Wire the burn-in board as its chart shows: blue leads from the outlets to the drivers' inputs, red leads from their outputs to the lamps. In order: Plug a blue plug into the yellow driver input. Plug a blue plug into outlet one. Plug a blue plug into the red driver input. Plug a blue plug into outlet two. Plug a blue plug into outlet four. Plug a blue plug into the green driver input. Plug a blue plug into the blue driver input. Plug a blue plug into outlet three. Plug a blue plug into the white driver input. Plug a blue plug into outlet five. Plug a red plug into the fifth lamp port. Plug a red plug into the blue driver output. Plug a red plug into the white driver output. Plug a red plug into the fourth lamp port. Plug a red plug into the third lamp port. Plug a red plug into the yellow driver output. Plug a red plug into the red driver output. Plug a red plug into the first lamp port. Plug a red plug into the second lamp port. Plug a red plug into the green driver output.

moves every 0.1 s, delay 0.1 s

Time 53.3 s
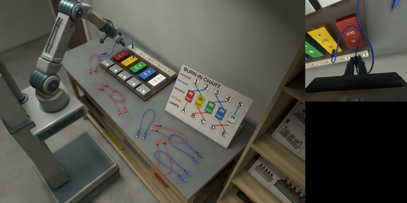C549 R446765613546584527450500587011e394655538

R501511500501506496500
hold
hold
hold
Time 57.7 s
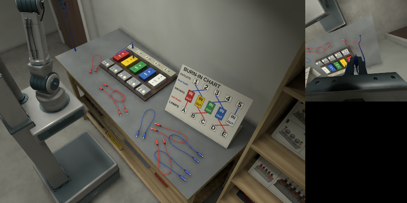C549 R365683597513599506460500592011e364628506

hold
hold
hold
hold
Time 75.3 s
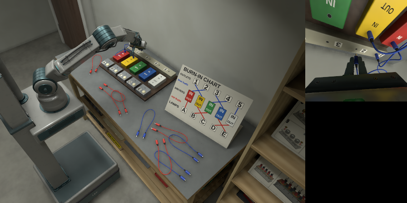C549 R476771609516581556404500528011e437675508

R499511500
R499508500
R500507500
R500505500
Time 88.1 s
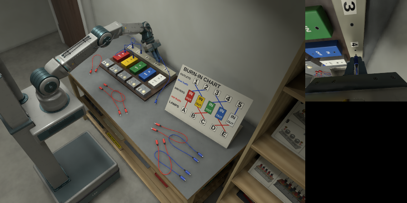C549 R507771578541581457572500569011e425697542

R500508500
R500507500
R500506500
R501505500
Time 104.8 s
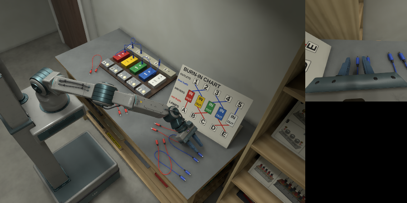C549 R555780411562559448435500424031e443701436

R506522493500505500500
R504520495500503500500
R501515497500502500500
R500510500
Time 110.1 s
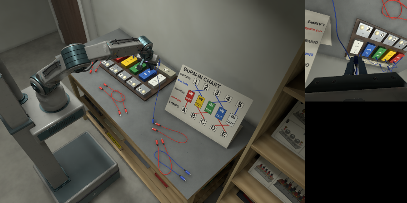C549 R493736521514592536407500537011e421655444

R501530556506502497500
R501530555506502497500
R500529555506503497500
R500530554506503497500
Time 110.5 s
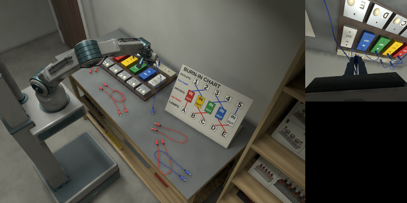C549 R493749544519588543409500541011e430659456

R501536548506503497500
R502542538506502496500
R501538523506501496500
R500530509
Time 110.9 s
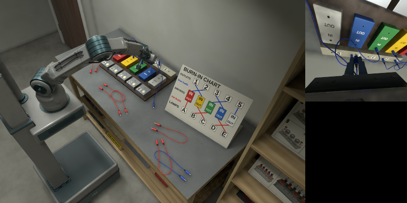C549 R493765563524583550410500543011e437665473

R501516501502500499500
R501506499
hold
hold
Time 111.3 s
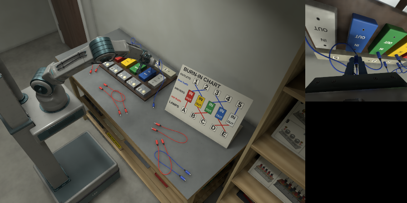C549 R493771564525581552410500544011e440669476

R501506499
R502511498
R502512498
R501509499
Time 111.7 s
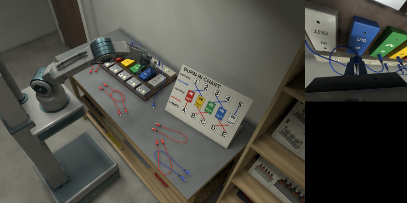C549 R494774563525581552410500544011e441670476

R500507500
R500506500
R500505499
hold
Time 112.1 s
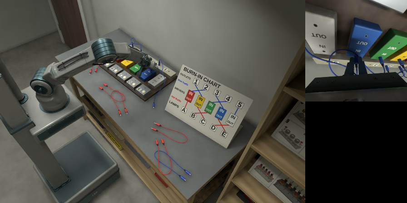C549 R494776564525581553410500544011e442672477

hold
hold
R500505499
R500508499
R501510499
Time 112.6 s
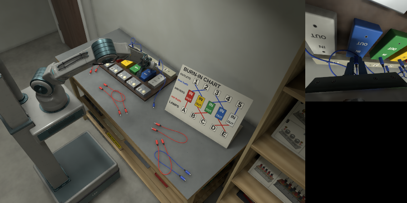C549 R494777564526581553410500544011e442672477

R501512500
hold
hold
R501507500
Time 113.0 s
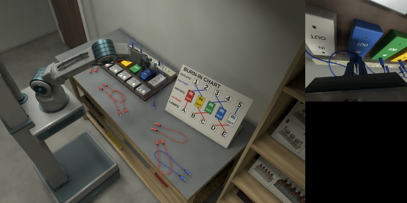C549 R494777564526580554410500543011e442673477

R501503499
hold
hold
R501497500
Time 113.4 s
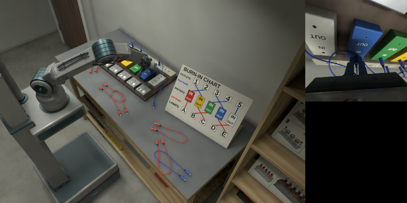C549 R494777564525581553410500543011e442673477

R501493502
R498493504
R496493505
R495497500
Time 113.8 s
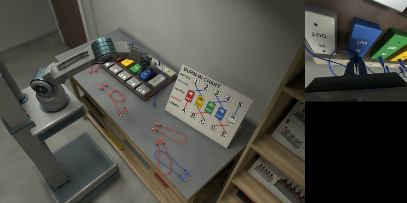C549 R494775564525582551410500544011e441671478

R497501492500500500500
R506501491e503506489
R511500498
R507500506
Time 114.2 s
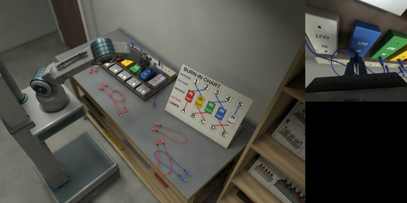C549 R494775562526582552410500544011e441671476

R500499510
R495500505
R496501497
R498503495
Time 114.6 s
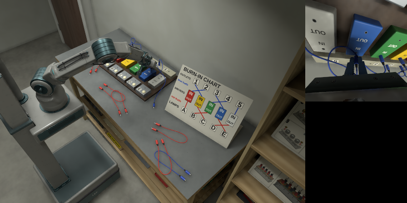C549 R494775565526582552410500544011e442672478

R499505498
R500506499
hold
hold
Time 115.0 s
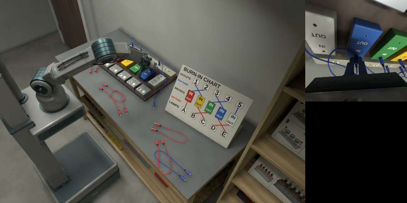C549 R494776564526581552410500544011e442672477

R500506499
R500508500
R500510500
R500511500
R500509500
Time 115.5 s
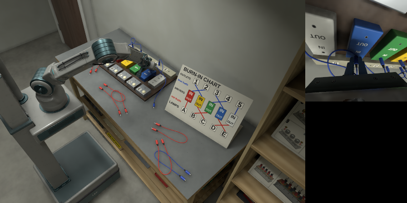C549 R494778564526581552410500544011e442673478

hold
R500504500
R500501500
R500500500
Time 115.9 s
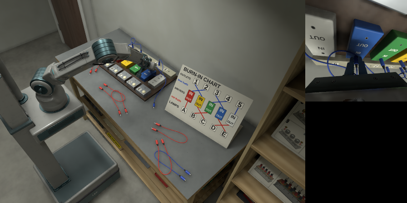C549 R494778564526581553410500544011e442673478

hold
hold
R500500500500500500517
hold
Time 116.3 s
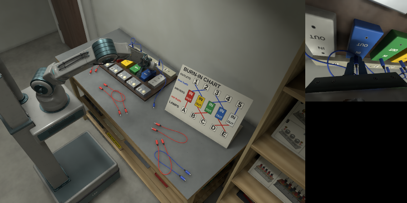C549 R494778564526582552410500544011e442673478

hold
hold
R499494497
R496485491499500501500
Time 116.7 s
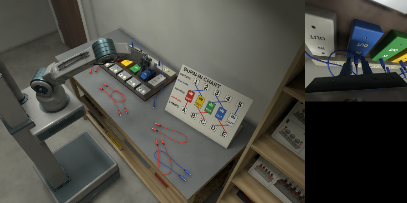C549 R494778564526582552410500544028e442673478

R493472484495498502506
R492460479489496505500
R494455473484495507500
R496456466480494509500
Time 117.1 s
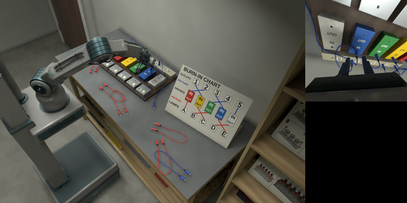C549 R491764557520588544409501541034e438666471

R498463459478493509500
R501473452477493509500
R503486447477493508500e499498502
R506497444477493508500
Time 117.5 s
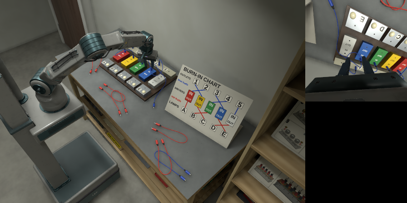C549 R491750538506599515405501532034e433660469

R507509444476493507500
R508519446476493506500
R508527450476493506500
R508534454476494505500
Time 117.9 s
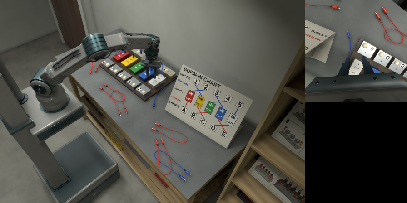C549 R494755515496598482402500521034e435662472

R508541461476493504500e519529520
R506547469476493503500e521536524
R505545478478494502500e519536526
R503537488483495501500
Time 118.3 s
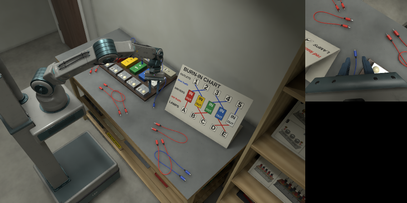C549 R497772500494586450401500512034e442674479

R501523494489497501500
R500511498
hold
hold
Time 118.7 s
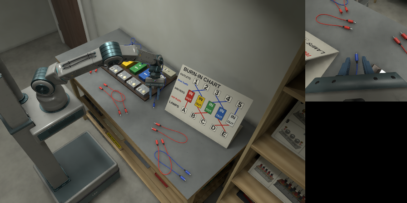C549 R498781498495579439400500508034e446683487

R499503497498503500494
R499506495495506500500
R498510492492510501500
R498513492491513502500
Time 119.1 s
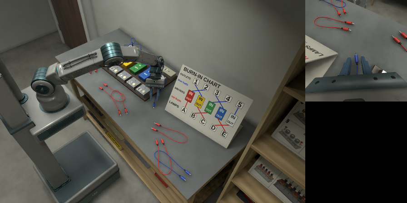C549 R497782496491576436401500514028e447685488

R498516493493511502500
R499517496496506501500
R499513498498502500500
R500509499
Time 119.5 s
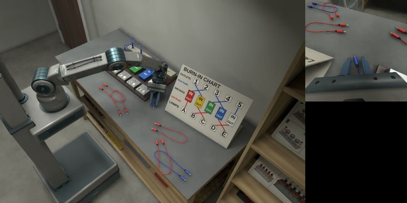C549 R497789494481570431404500527028e450696492

hold
R500503500500500500500
hold
hold
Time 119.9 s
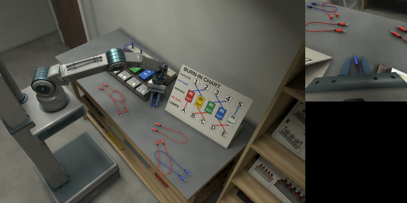C549 R497790494480569431404500528028e450698493

R500501500
R500499499
hold
hold
hold
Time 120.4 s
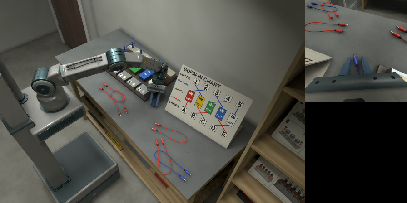C549 R497790493480569431404500528028e450697493

R501499501500500500487
hold
R500500500
hold
hold
